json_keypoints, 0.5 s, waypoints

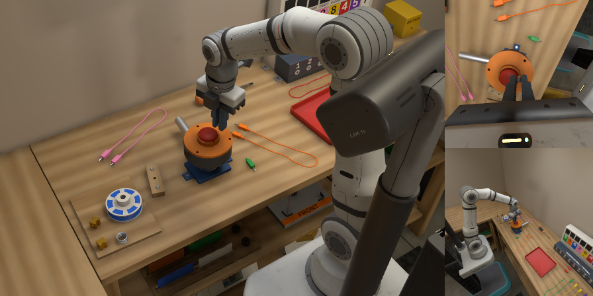R 488 55 1019, 1 0 -100, -94 -34 -1, 10. Base. Camera -334 593 1920, 59 -39 -71, -53 -84 2
{"arm": {"points": [487.0, 54.9, 1139.1, 501.8, 59.6, 1019.2, 473.9, 49.6, 1019.0]}, "base": [0.0, 0.0, 0.000]}

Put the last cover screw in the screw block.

{"arm": {"points": [521.2, 171.3, 1102.0, 530.4, 168.5, 981.9, 511.5, 175.1, 982.0]}, "base": [0.1, -0.1, 0.000]}
